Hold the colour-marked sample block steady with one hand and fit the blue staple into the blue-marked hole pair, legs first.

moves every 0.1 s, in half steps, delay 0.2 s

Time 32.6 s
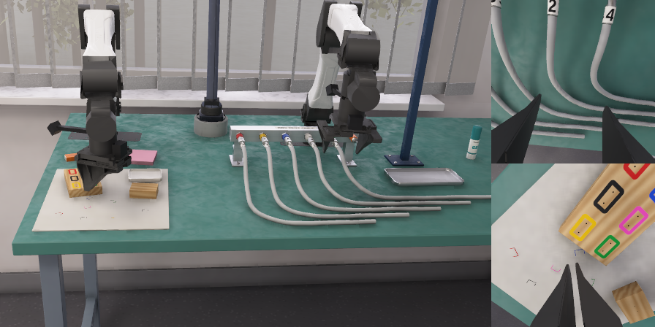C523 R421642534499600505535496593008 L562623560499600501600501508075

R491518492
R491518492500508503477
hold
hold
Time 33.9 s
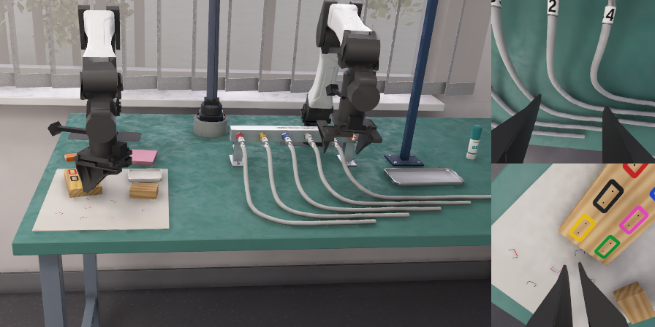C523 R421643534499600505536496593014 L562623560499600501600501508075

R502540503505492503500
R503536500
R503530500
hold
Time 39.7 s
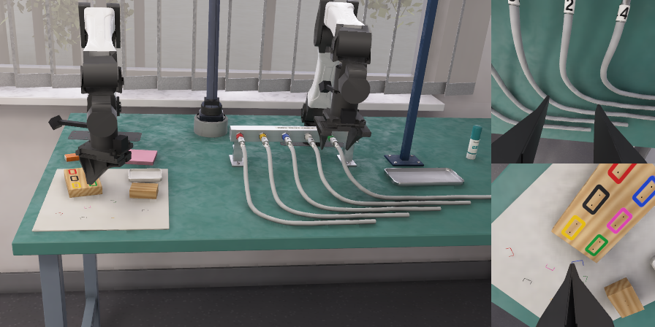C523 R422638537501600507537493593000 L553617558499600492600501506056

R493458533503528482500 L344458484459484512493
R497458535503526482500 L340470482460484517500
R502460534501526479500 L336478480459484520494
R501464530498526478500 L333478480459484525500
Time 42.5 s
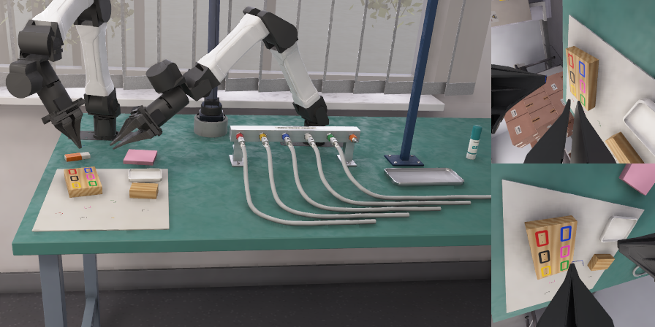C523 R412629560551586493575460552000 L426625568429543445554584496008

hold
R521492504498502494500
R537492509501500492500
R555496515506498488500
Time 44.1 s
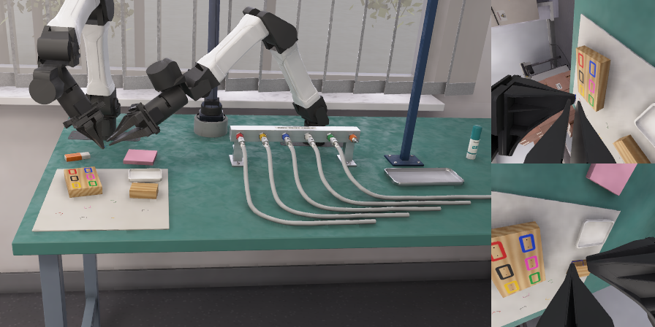C523 R425630564557582498571452551000 L425623568428541444552585495008

R511486504 L494506489488510494500
L494506489485510494500
R511486504
hold
hold
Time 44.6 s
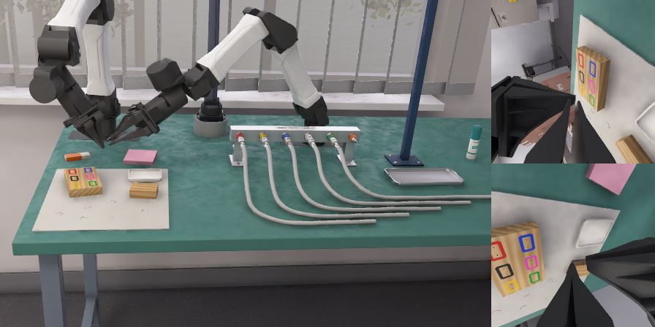C523 R425629564557582498572452551000 L425623568427541445554584491008

hold
R512486506495502497500 L495504484498498501500
R513482507 L497502480501492504500
R513478510495504497500 L498502478
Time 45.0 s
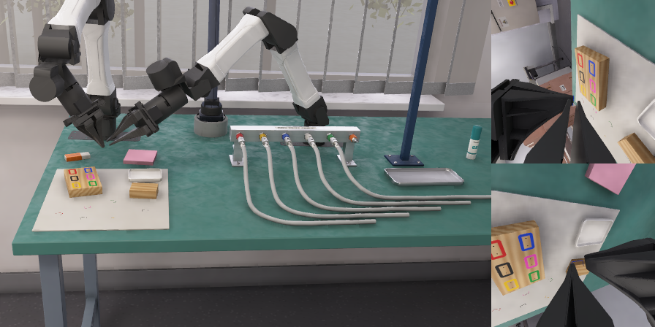C523 R425629564557582497572452551000 L425623568427540445554583489008

R513476507493504498500 L498502478502490506500
R512480508
L497502480
hold
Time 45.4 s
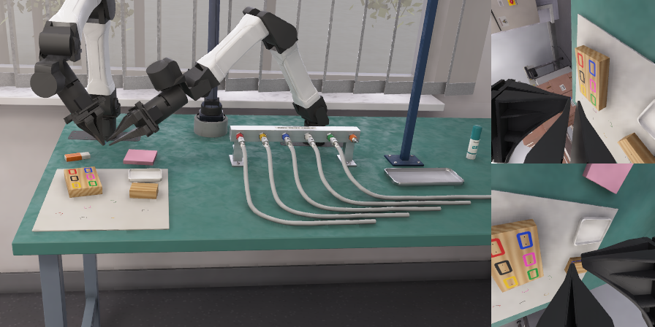C523 R425627565557582495572453551000 L425623568427540444554584490008

hold
hold
R509494505495496497500 L495500481502492506500
R508496504492492496500 L491494479503492510500
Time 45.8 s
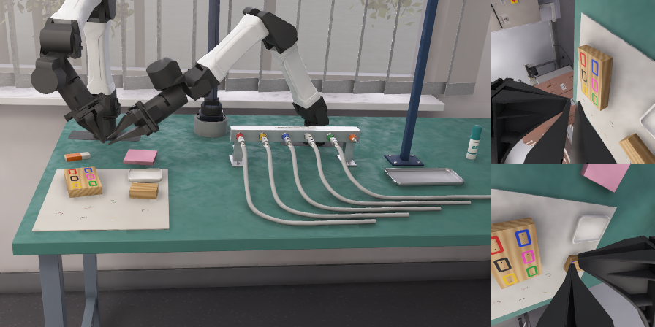C523 R425627565557582494573454551000 L425622567427539444553584490008

R507496502490490497500 L491492479
R507496502 L491494479503492510500
hold
L492496481
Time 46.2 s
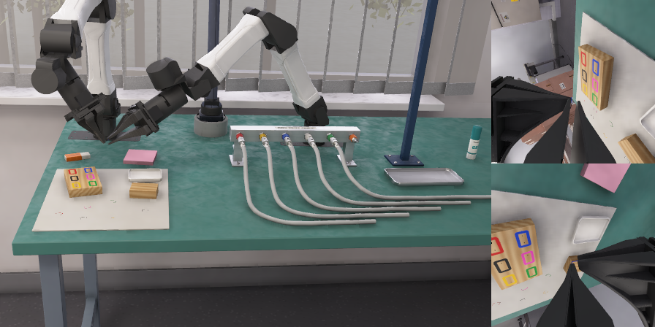C523 R425627565557582495572454552000 L425622567427539444552585492008

hold
hold
L490500487496502501500
L489504493493508501500
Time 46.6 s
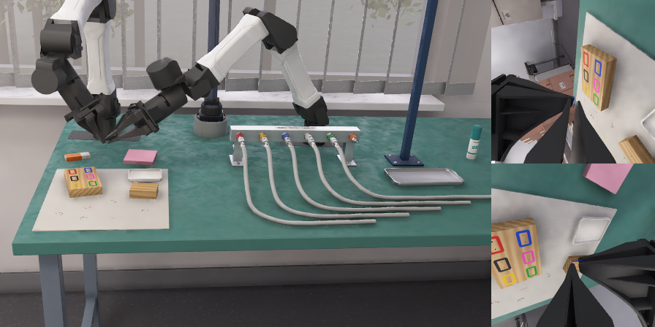C523 R425627565557582495571454553000 L424621567427538443551586493008

L489504493492510499500
hold
L491506492
hold
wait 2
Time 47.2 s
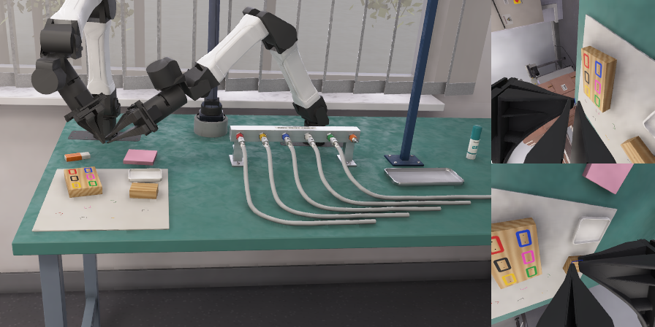C523 R425627565557582495571454553000 L424622568426538445551585490008

L493502488497502502497
hold
hold
hold
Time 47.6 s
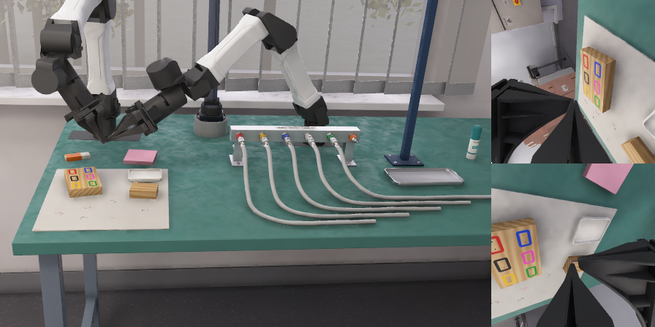C523 R425627565557582495571454553000 L424622568426538445551585490000

hold
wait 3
R508494501493496498510
R508494501495496497507
hold
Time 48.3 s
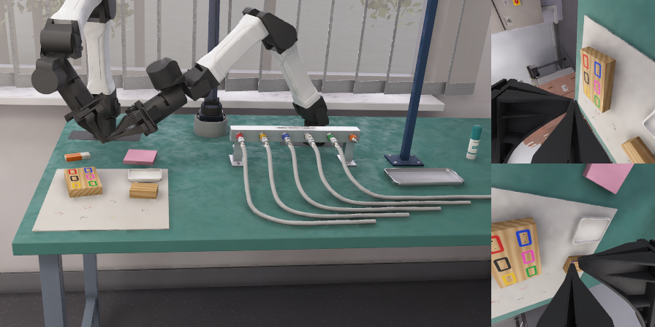C523 R425627565556583494571455554010 L424622568426538445551585489000

hold
R505482506
R497466505496500495500
R486450508496502495500
R478436507
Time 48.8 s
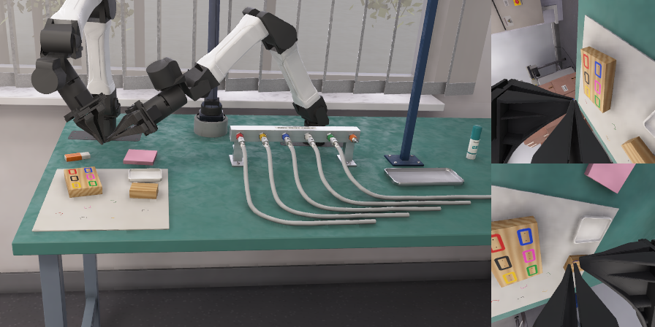C523 R425627565556582494571455554004 L424622568425538445551585489000

R477434506
hold
R492462509
hold
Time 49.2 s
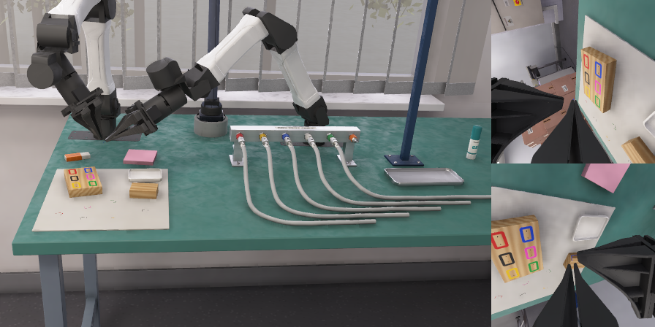C523 R421621565556582492572455552004 L424622568425538445551585489000

hold
R499480496501508492505 L490486497498494514500
R496480488506520488500 L485474507498486527500
R491474482508530481500 L482476507500478538500
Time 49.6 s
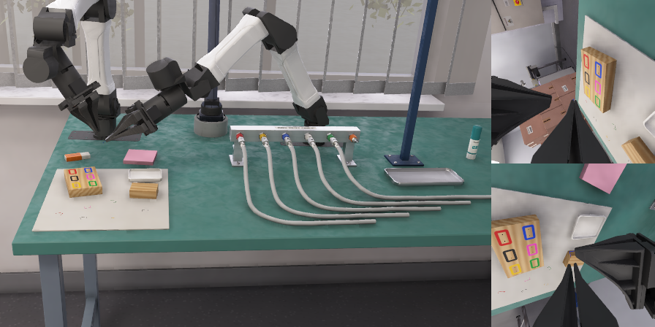C523 R421621566557582494572454552004 L424622568425538445551585489000

R485468481511538476500 L485488507503472549500
R482464481515540470500 L483484508505470555500
R482458484515542468500 L480468501503472562500
R483454488517542466500 L481460495503472564500
